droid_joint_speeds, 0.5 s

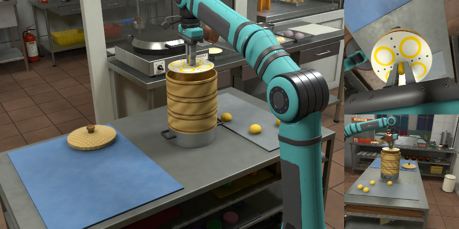R joints 8 4 71 0 105 97, 664 -87 305, 0 0 -100, 97 -25 0, 15. Base. Camera -434 774 736, 75 -52 -42, -59 -81 -4

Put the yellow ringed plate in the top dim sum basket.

[0.00, -0.06, 0.32, 0.00, -0.27, 0.00, 1.00, 0.000, 0.000, 0.000]
